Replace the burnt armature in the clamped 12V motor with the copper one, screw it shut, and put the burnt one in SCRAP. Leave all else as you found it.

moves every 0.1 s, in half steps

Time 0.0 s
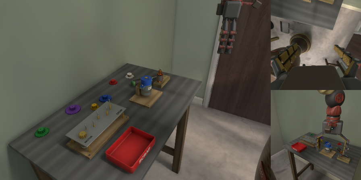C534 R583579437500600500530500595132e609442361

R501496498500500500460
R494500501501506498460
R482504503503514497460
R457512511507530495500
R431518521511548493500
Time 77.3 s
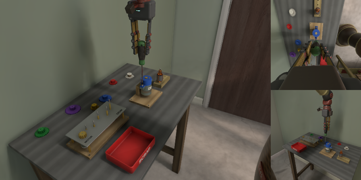C534 R500576434500600499593500462032e570462369

R498498499502380501500
R500498497502380501500
R500498497502380501500
R498498496503378500500
R498498496503378500500
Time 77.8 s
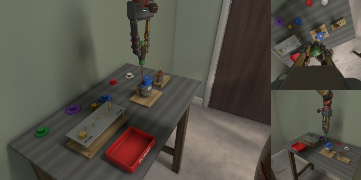C534 R500576433500600500579500561032e570462369

R498498496502380501500
R501498496502380501500
R501498496502380501500
R502498494502380501500
R501498496502380501500
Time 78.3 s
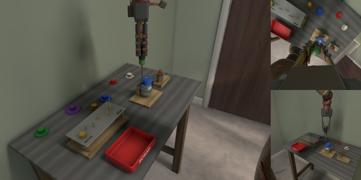C534 R500576433499600499487501599032e570462369

R501498496503378500500
R501498496503378500500
R504498495502380501500
R505498497502380501500
R504498498502380501500
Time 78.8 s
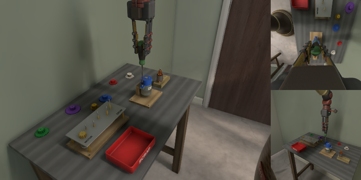C534 R500576432500600499408500538032e570462368

R503498497502380501500
R503498497502380501500
R503498497502386501500
R503500497502426501500
R503500497502468501500
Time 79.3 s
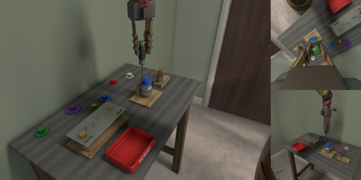C534 R501576433500600499410500457032e570461368

hold
hold
hold
R501492496502502501500
R502486494502512501500
R501484496502550501500
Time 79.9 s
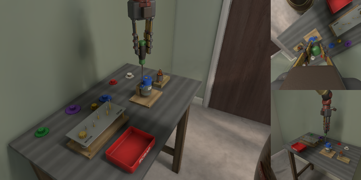C534 R501575432500600500408500460032e571461368

R499488494500590500500
R498494496500614500500
R497496497500620500500
R497496497500620500500
R498494499500620500500
